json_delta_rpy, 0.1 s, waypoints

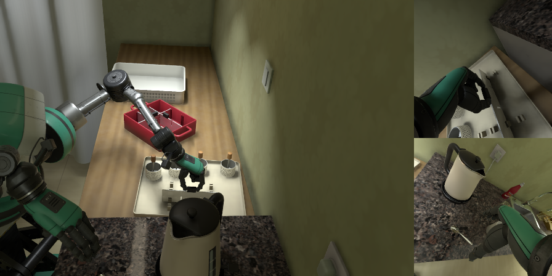R 500 -238 310, 0 0 -100, 100 0 0, 96, tips 15 -12 123, 21 106 124, 4 106 125, -13 107 122, -28 104 102. L 622 262 77, 1 1 -100, -95 -30 -1, 17, tips 15 -24 125, 15 -68 126, 6 -44 74, -10 -40 66, -21 -39 59. Base. Camera 880 -678 960, -19 80 -56, 96 28 8

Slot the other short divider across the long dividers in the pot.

{"right": {"position": {"x": 0.4, "y": 0.0, "z": -0.1}, "rotation": {"roll": 0.2, "pitch": -0.2, "yaw": 0.1}}, "left": {"position": {"x": -5.7, "y": 7.8, "z": 71.7}, "rotation": {"roll": -0.2, "pitch": 0.1, "yaw": 0.0}, "grip": 0.02, "thumb": {"thumb_x": 0.9, "thumb_y": -9.5, "thumb_z": -2.2}, "index": {"index_x": 1.2, "index_y": 9.5, "index_z": -2.1}, "middle": {"middle_x": 0.1, "middle_y": -0.1, "middle_z": -7.0}, "ring": {"ring_x": 0.1, "ring_y": 0.2, "ring_z": -6.7}, "little": {"little_x": 0.6, "little_y": -1.1, "little_z": -5.1}}, "base": {"forward": 0.3, "left": -0.3, "turn_left": 0.0}}
